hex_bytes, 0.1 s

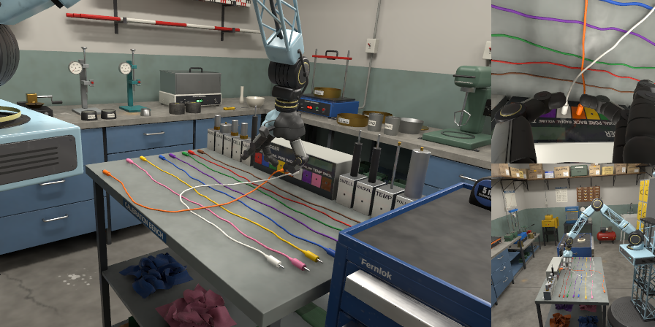R 118 323 1031, 2 98 17, -73 -11 67, 21, tips 0 -24 158, 30 116 165, 0 21 160, -30 119 162. Base. Camera 1242, 2 29 96, 100 -6 0

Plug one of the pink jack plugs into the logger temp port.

85E8B67D57F981678BD95800800800800800800800800800800800800800800800
